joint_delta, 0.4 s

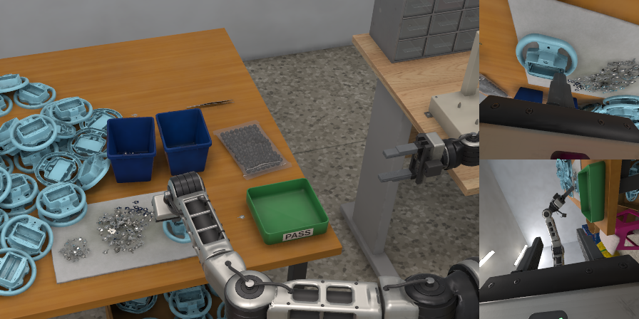R joints 74 31 -85 85 -7 36 -8, 489 73 134, 0 100 0, 1 0 -100, 60. L joints 79 73 -76 70 89 -62 -5, 545 538 47, 51 -1 -86, 2 100 0, 0. Torso joints 218. Camera -650 806 1304, 71 -24 -66, -30 -95 3

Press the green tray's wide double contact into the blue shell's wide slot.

R501496499495500501502500 L481495495490506518493500
